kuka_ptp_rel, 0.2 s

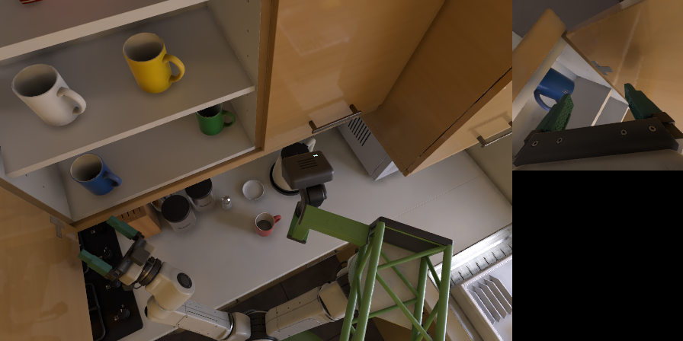R joints -137 42 32 98 -74 -18 65, 205 632 583, 19 86 47, -91 -3 42, 94. Torso joints 612. Camera 149 246 1342, 41 12 -90, 33 -94 3

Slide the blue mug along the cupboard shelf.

PTP_REL {A1 -1.83, A2 2.32, A3 -0.27, A4 0.93, A5 -0.74, A6 -7.91, A7 -7.26}
SET_torso({t1 -1.7})
